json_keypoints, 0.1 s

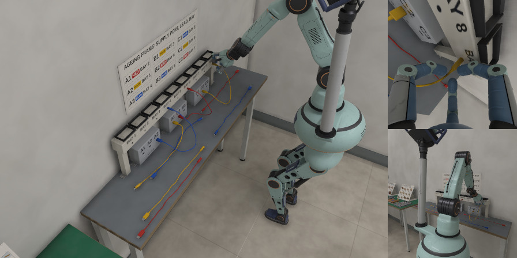R 557 -3 181, 62 -27 -74, 31 -78 55, 21, tips 0 -19 133, 16 9 133, -16 10 133. Base. Camera -125 1416 1178, 37 -62 -69, -86 -51 0
{"arm": {"points": [482.9, 30.2, 269.0, 550.6, 13.2, 169.3, 563.3, -18.7, 191.8], "thumb": [0.0, -18.7, 132.8], "index": [15.9, 8.9, 132.7], "middle": [-15.9, 9.7, 133.1]}, "base": [0.0, 0.0, 0.000]}

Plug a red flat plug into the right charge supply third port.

{"arm": {"points": [476.1, 32.9, 293.3, 543.8, 15.3, 193.6, 556.1, -16.8, 216.1], "thumb": [0.0, -19.3, 132.9], "index": [15.4, 8.9, 132.6], "middle": [-15.7, 9.8, 133.1]}}
